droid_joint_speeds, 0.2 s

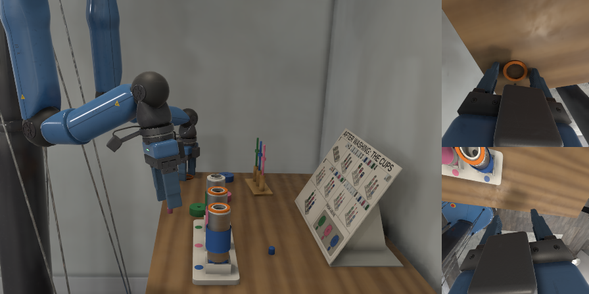R joints 17 0 117 0 -106 -52, 445 -329 233, 19 -6 -98, 55 -82 16, 64. L joints 47 -5 83 0 -78 -59, 293 441 12, 0 0 -100, -21 -98 0, 68. Torso joints 817. Base. Camera 690 -1169 586, -16 95 -27, 98 17 3

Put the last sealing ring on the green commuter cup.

[0.00, 0.00, 0.00, 0.00, 0.00, 0.00, 0.32, 0.00, 0.00, 0.01, 0.00, 0.00, 0.00, 0.59, 0.000, 0.000, 0.000, 0.00]
